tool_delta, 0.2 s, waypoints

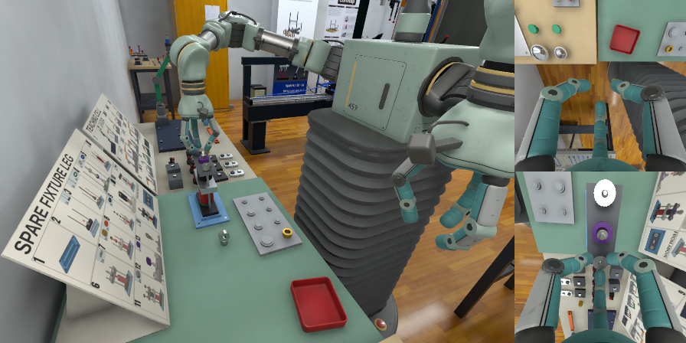R -156 310 653, 3 100 -7, -100 4 8, 24, tips 0 -21 147, 17 9 146, -17 10 146. L 231 203 230, 0 100 1, -79 0 61, 36, tips 0 26 146, 22 -13 147, -22 -13 147. Base. Camera 505, 2 51 86, 100 -4 0

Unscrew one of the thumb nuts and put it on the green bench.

R501500494500500569501t500500500i500500500m500500500 L500500500500501502501t500500500i500499500m500500500 B500500500
